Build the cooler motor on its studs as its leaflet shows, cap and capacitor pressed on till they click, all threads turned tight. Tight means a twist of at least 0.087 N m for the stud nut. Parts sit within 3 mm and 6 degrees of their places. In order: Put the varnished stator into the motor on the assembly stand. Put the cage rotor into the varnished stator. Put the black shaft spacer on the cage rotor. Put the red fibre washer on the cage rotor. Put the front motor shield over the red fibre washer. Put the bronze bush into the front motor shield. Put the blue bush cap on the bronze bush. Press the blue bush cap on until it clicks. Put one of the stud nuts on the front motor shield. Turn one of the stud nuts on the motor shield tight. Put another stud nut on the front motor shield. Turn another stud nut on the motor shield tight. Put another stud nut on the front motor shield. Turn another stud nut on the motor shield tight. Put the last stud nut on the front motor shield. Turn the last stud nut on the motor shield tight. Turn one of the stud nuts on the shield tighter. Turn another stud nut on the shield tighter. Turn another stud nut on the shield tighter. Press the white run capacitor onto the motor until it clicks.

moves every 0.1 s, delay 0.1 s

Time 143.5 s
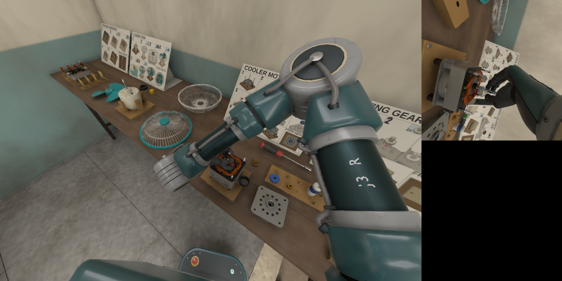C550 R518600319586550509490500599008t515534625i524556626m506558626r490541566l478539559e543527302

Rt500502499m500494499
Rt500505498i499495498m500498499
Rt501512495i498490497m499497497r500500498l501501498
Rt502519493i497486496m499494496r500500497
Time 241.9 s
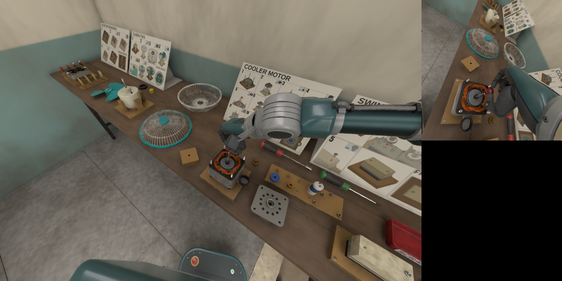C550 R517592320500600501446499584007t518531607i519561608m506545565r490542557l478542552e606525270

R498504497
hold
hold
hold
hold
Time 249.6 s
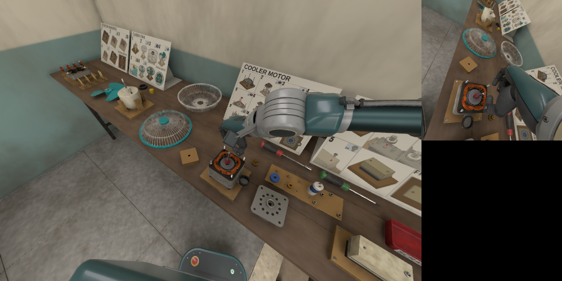C550 R518588319500600500449500586016t518525606i517568608m506544574r490540566l478539560e606522268

Re502508501
Re506521503
Re508530504
Re507534505
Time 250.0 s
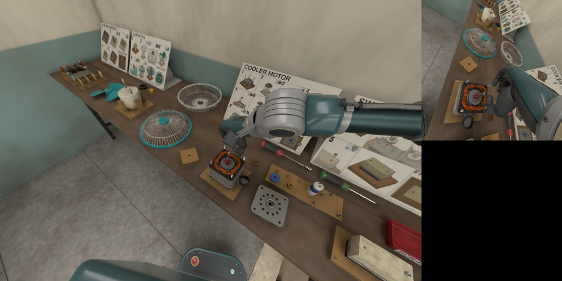C550 R518588319500600500449500586016t518525606i517568608m506544574r490540566l478539560e607526269

R498499499e506534505
Re503533505
Re503535504
Re501536504
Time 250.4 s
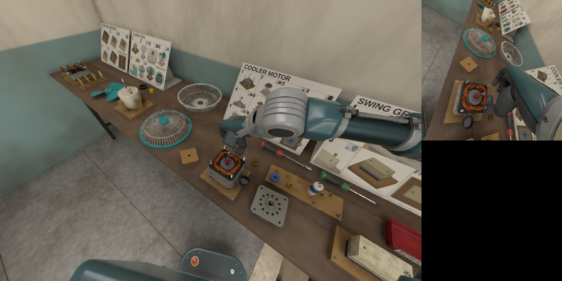C550 R518588319500600500449500586016t518525606i517568608m506544574r490540566l478539560e609540271

hold
Re498533503
R498499500e495541505
Re494539504
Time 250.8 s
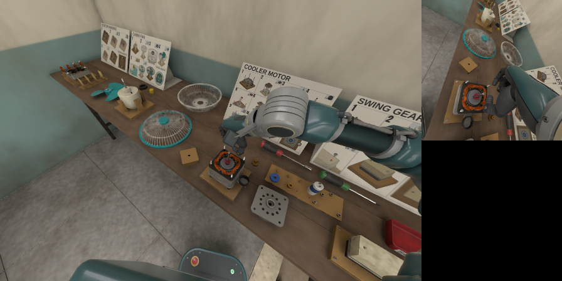C550 R518588319500600500449500586016t518525606i517568608m506544574r490540566l478539560e608553273

hold
hold
R499499499
hold
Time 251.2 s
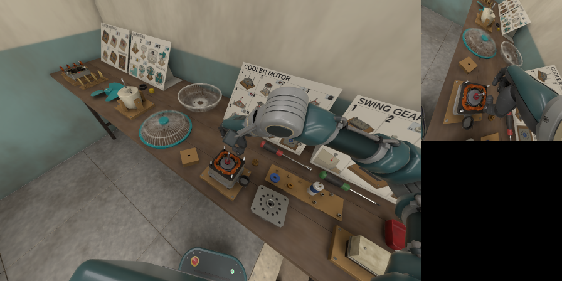C550 R518588319500600500449500586016t518525606i517568608m506544574r490540566l478539560e606562275

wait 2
Rt500497505i499505506m499500505
Rt500487515i500517515m499503524
Rt500474518i501530516m499526544
Rt499468511i504530508m500550543
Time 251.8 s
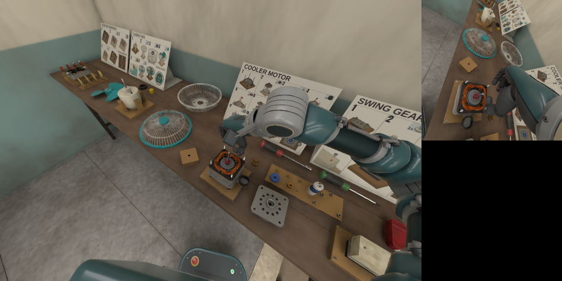C550 R518588319500600500449500586023t518521613i516575616m506543582r490540566l478539560e606562275

Rt499476502i506516501m501558525
Rt498488498i506507498m502536506
Rm501518500
Ri501502500
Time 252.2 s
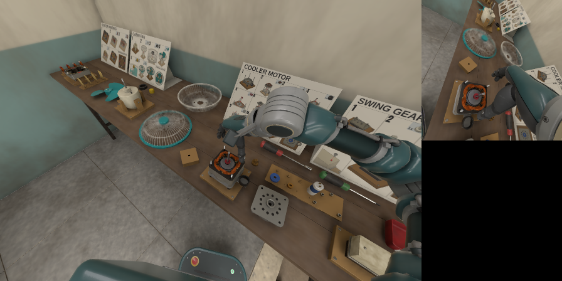C550 R518588319500600500449500586096t517489623i522604625m506601626r490540566l478539560e606562275

hold
R499500498501499500500t500506501i500495501m500498500
R502498495503494500500t500513501i500487501m500492500
R508496490506487501500t500516501i500486501m500488500
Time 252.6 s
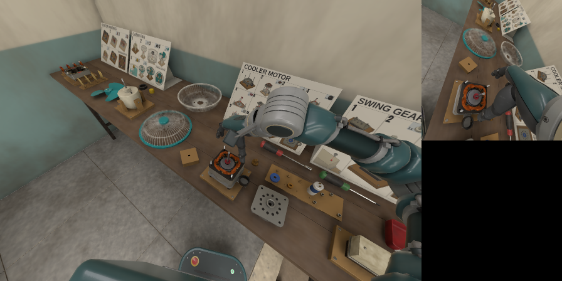C550 R518588319500600500448500586096t515490623i524604625m506606625r490540566l478539560e606562274

R515498484510480500500t499514500i500487500m500488500
R519502479513474499500t499513500i500488500m500488500
R521505477512472498500t500514500i500488500m500488500
R522507477510471496500t500507500i500489500m500488500
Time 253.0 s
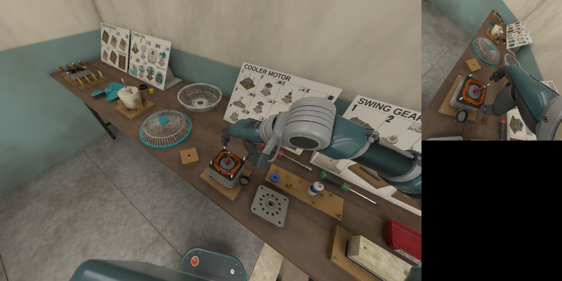C550 R524587314499599513427490567066t515508624i524586625m506591625r490540566l478539560e615564261

R523509477507470494500t500504500i500495500m500488500
R523510477504469492500t500503500i500496500m500495500
R523512478502469491500t500498500i500499500
R523514477501469491500t500503500i500497500m500499500l501500499
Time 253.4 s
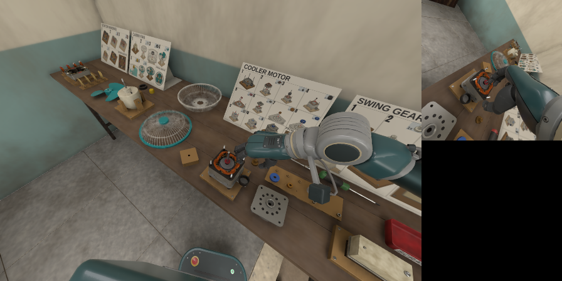C550 R534591305499597524405492529046t515516624i524577625m506577625r490540566l478539560e622563243

R524518477499470490500t500499500i500499500l501500500
R524521477498470490500t500503500i500498500
R524526477498470490500t501510499i500496499m500495499r500500498l500501498
R524530477497470490500t500501500i500501500m500499500r500500501l500501500
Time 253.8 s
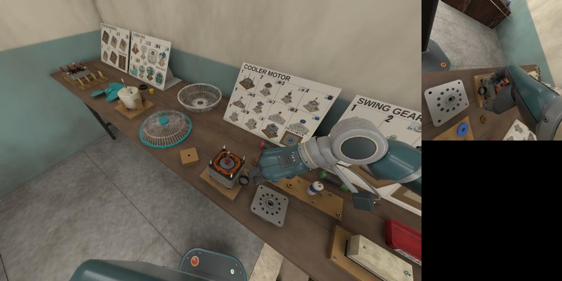C550 R544598295501597524401505485043t515517624i524575625m506576625r490540566l479539559e624563236

R520529480497476492500r500500501l500500501
R515525485498483495500r500500501
R509518490499490497500
R505511494500494498500
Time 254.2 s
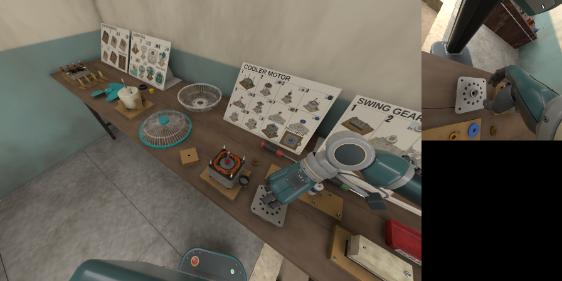C550 R553610287503598522414514452041t515519624i524575625m506575625r490540566l479539560e624564232

R502505497
hold
hold
hold
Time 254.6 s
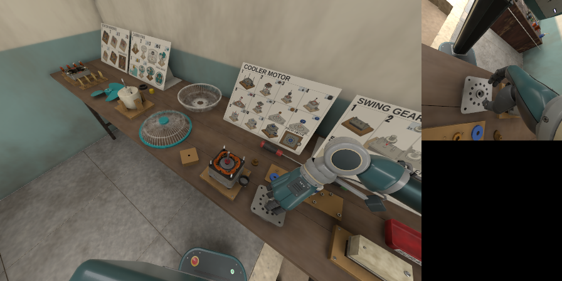C550 R555613285504598522416515447042t515518624i524575625m506575625r490540566l479539560e624564231

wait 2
R498512504492500501500
R498524508485500502500
R499528508484500503500e493514522
R499523505488500502500e494512515
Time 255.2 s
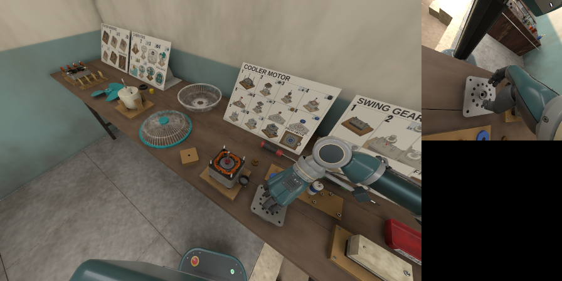C550 R554620287501600508416506446042t515518624i524575625m506575625r490540566l479539560e623568236

R499517502494500501500e496509508
R499513500
R499508499
R499505499
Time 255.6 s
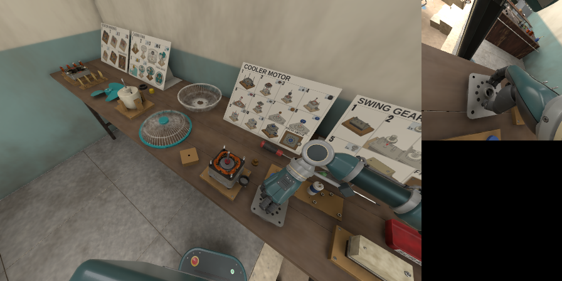C550 R555627288500600500416500445042t515518624i524575625m506575625r490540566l479539560e621572241

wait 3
R499500500
hold
hold
Rt500505500i500495500m500495500
hold
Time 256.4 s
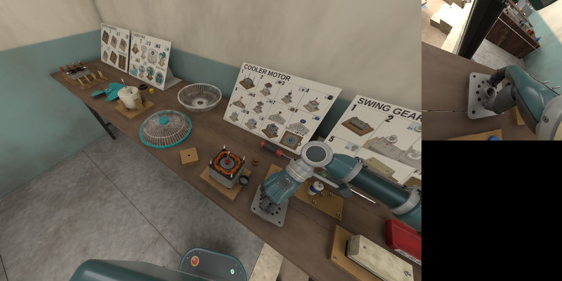C550 R555628288500600500416500445042t515519624i524575625m506575625r490540566l479539560e621573241

Rt500505500i500495500m500495500
Rt500504500i500495500m500495500
Rt500504500i500495500m500495500
Rt500504500i500495500m500495500
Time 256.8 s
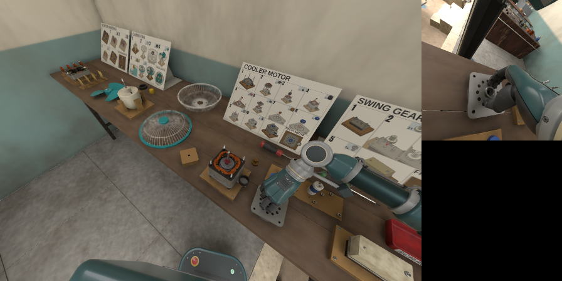C550 R555628288500600500416500446030t515523624i524568625m506568625r490540566l479539560e621573241

Rt500504500i500495500m500500499
Rt500505500i500499500
Rt500505500m500501500
Rt500503500
Rt500506498i499494498m500497499r500500499l500500499
Rt501512497i499490498m500493498r500500497l500500497
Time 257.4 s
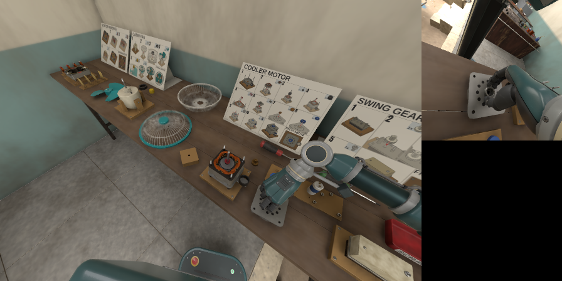C550 R555628288500600500416500445024t515527624i524565625m506568625r490540566l479539559e621573241

Rt501517495i499488497m500491497l501500497
Ri499490497r500500497
Rt501517495i498490497m499492497r500500497l501501497
hold
Rr500500497l500500498
Rt501514497i499492498m500493498r500500497l500500498
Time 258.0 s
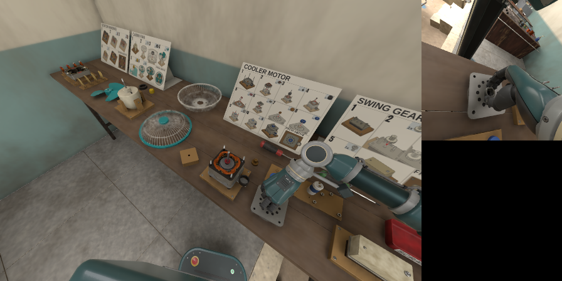C550 R555628288500600500416500446021t515528624i524563625m506566625r490540561l479540555e621573241

Rt501515496i499491498l500500498
R499496500t501516495m500492497r500501498l500501498
R499488499i498491497r500501498l500501498
R499473499
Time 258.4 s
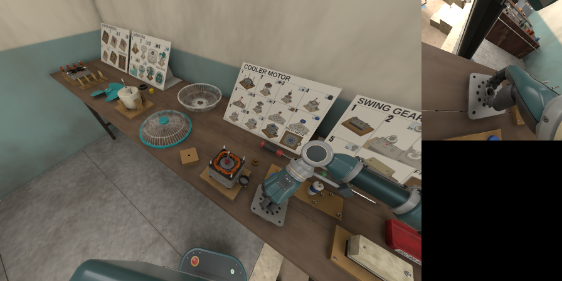C550 R555627288500600500416500446021t515528624i524563626m506567625r490540558l479540553e621572241

R499458499t501511497i498494498m500494498r500501499l500501499
R499448499500501500500t501512497
R499446499t502514496i499493498m500493497r499501499
R498446500500501500500t502516496i499492498m500492497r499501499e502482505
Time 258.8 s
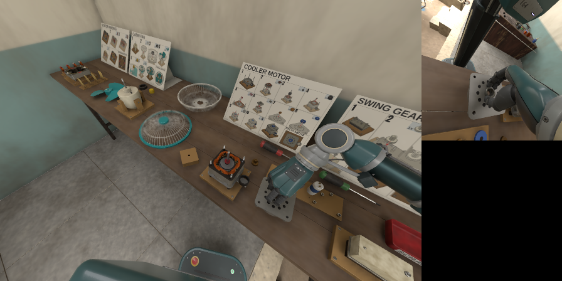C550 R555609288500600500416500446022t515528624i524563625m506567625r490541557l478542551e622568241

R496447501500502500500t502517495i499491497r499502499
R490451506502502499500
R480459514504502499500
R469469522505502500500
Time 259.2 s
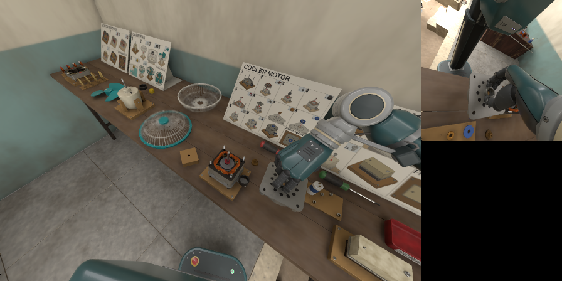C550 R552587290500600503414502449021t515528624i524563625m506566625r490543556l478542551e622561246

R462481527505503501500
R458489530504503501500e480497541
R457494531502503501500e477497541
R457497532500503501500e473498541
